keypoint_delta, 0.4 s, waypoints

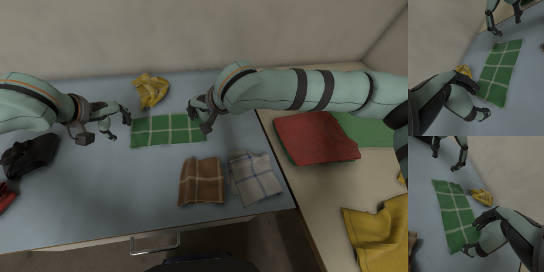R -3 364 304, 0 100 1, -63 -1 78, 41, tips 12 13 104, 18 66 105, 3 67 105. L -215 362 274, 1 100 1, -38 1 -92, 41, tips 12 -13 104, 18 -66 105, 3 -66 105. Base. Head -5 38. Camera 567, 2 82 58, 100 -3 0

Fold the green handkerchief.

R446500495519500518478499480t500499500i500501500m500500500 L484498548478500511527499487t500501500i500499500m500499500 B500500500
